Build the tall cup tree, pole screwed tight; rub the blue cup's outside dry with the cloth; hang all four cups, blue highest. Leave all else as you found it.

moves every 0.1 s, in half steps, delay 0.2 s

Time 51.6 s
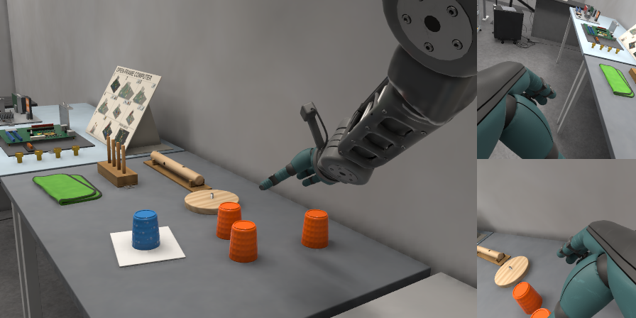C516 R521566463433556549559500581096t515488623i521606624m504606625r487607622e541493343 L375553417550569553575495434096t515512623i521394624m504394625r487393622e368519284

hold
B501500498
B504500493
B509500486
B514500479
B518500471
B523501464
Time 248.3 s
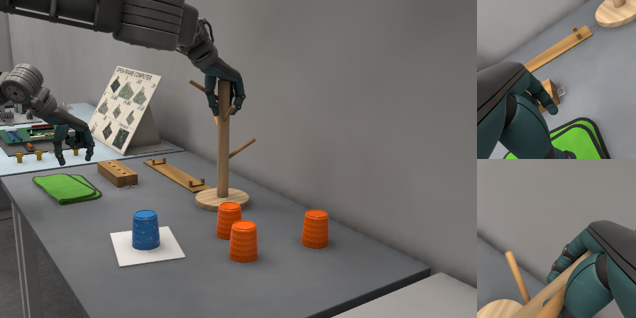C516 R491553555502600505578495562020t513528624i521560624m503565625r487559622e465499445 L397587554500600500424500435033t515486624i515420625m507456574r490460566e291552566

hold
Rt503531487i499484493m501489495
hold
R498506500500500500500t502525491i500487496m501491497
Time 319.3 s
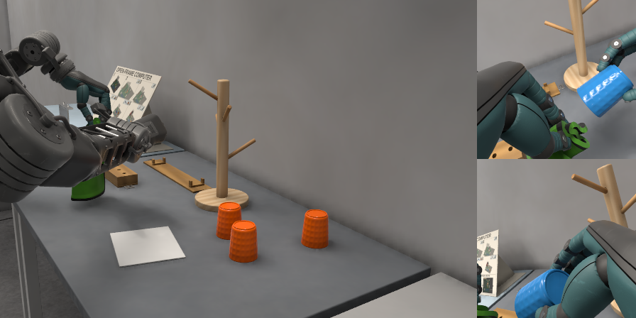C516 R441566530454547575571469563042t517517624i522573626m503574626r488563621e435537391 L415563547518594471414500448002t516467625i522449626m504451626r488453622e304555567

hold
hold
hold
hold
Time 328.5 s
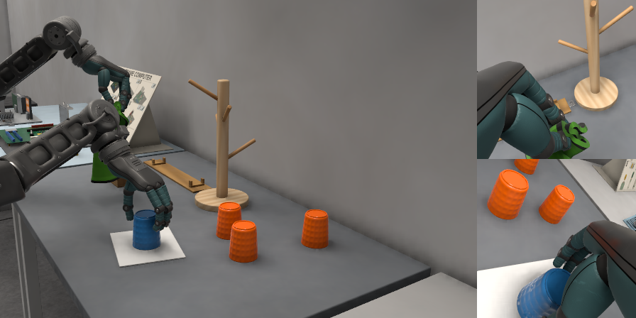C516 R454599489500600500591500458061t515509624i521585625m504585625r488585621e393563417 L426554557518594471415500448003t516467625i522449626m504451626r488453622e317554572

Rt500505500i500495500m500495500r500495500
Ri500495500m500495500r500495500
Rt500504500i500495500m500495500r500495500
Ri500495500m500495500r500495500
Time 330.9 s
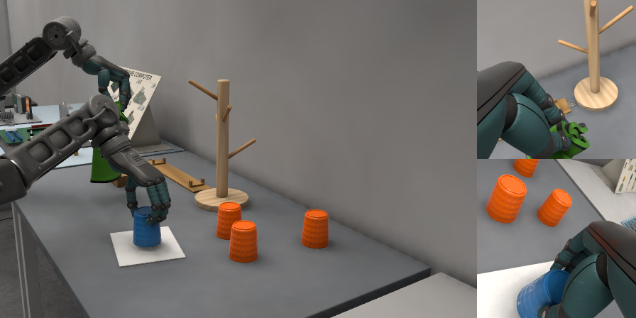C516 R454594489500600500591500458042t515518624i521575626m503576626r488569621e394564418 L426554557518594471415500448003t516467625i522449626m504451626r488453622e317554572

R501434534543486516500e508498492
R499440542553482520500i499489498e507496482
R498444544557482522500e498498488
R498446546559482522500t501521495i499488497m501491497e498498486
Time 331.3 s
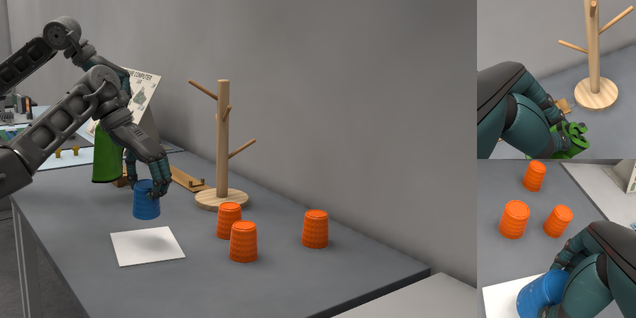C516 R454580495491597521593516467043t515518625i522575626m504576626r488569621e396563417 L426554557518594471415500448003t516467625i522449626m504451626r488453622e317554572

R496450548559482522500t501524494i499486497m501490497e503498482 L502500498
R498450546557482522500t501526493i499485496e498498490 L508500488
R498452548557482522500i499485497e500498494 L517498475
R494458554551490528500e508500504 L523498463
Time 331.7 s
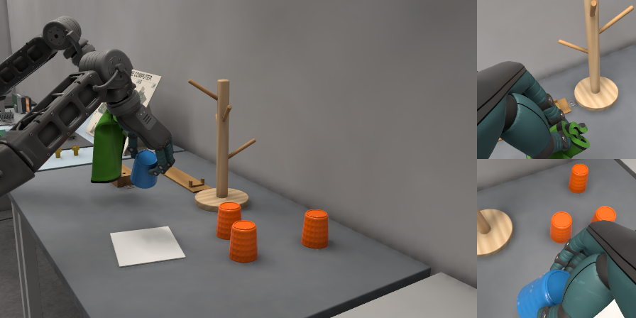C516 R452568506472579555591540490043t515518624i521574625m504576625r488569621e396563414 L426554557518594471415500448003t516467625i522449626m504451626r488453622e318554571

R488470558539500535500t502526494e522500513 L528498453
R482490555515514543500e533500527 L528504453
R476512549490522546500e547496530 L525510459
R477520541483520535500t502522495i499487497e537496531 L521518467
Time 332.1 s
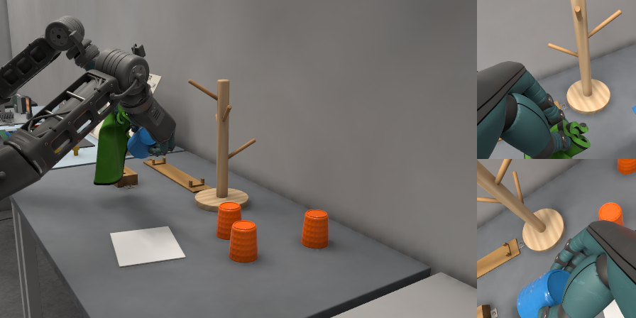C516 R450560517455550574581558510043t515518624i521575625m504577625r488569621e400563417 L431554548518594471415500448003t516467625i522449626m504451626r488453622e325556568

R481520533487514522500t502524494i499486497e515500531 L517520473500500498500
R487514520494506510500t502526494i499485497 L511520478
L509516482
R500500500
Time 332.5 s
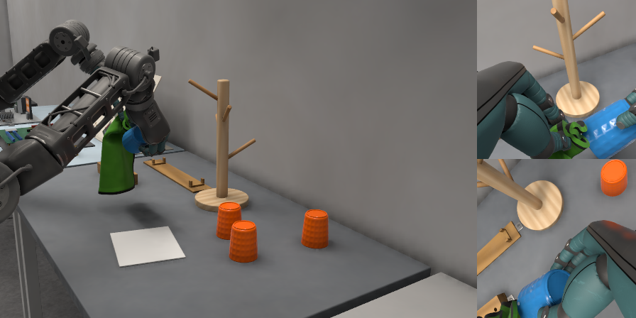C516 R446563525454547575566575494043t515518624i521575625m504576625r488569621e404563423 L435558542518594471415500448003t516467625i522449626m504451626r488453622e328557564

hold
hold
hold
hold
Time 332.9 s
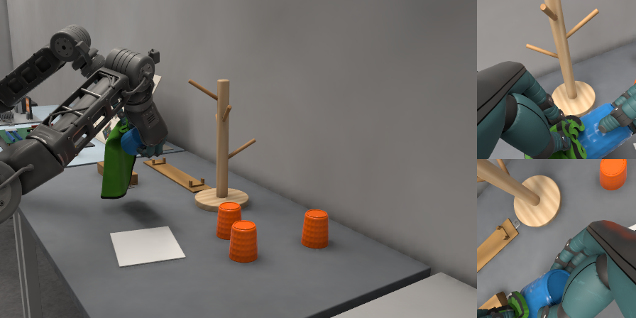C516 R445564525454547575566575493043t515518624i521575625m504577625r488569621e404563423 L436559540519594471415501448003t516467625i522449626m504451626r488453622e328557564

hold
hold
hold
hold
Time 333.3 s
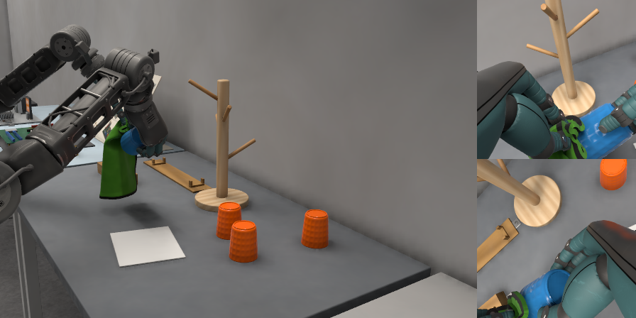C516 R445564525454547575566575494043t515518624i521575625m504577625r488569621e404563423 L436559540519594471415501448003t516467625i522449626m504451626r488453622e328557564

hold
hold
L500504498
L502508496502500502500
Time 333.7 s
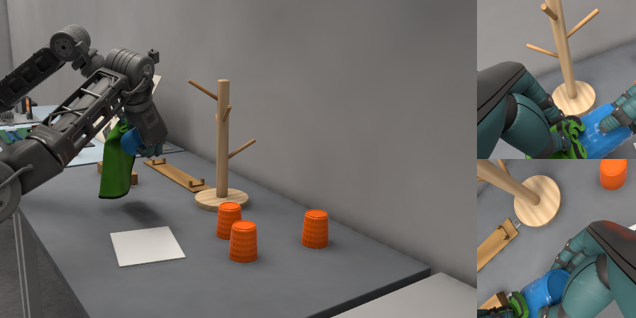C516 R445564525454547575566575494043t515518624i521575625m504577625r488569621e404563423 L436559540519594471415501448003t516467625i522449626m504451626r488453622e328557564

L502512494
L502510494
hold
hold
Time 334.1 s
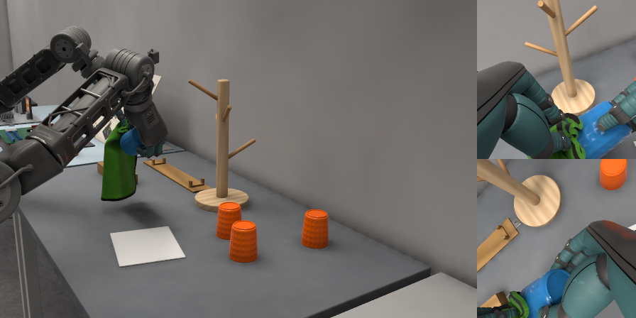C516 R445564525454547575566575493043t515518624i521575625m504577625r488569621e404563423 L436561540518594472415500448003t516467625i522449626m504451626r488453622e328557563

hold
hold
L500502500
hold
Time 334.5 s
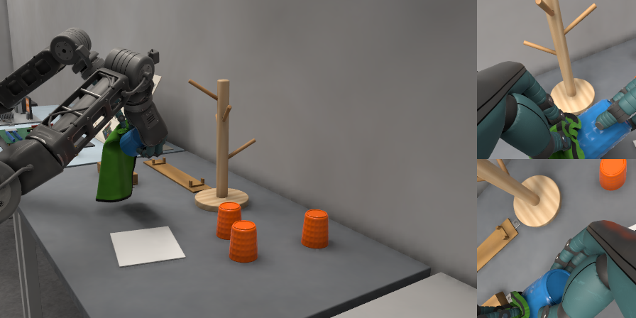C516 R445564525454547575566575493043t515519624i521575625m504577625r488569621e404563423 L436561539518594472415500448003t516467625i522449626m504451626r488453622e328557563

hold
hold
hold
hold
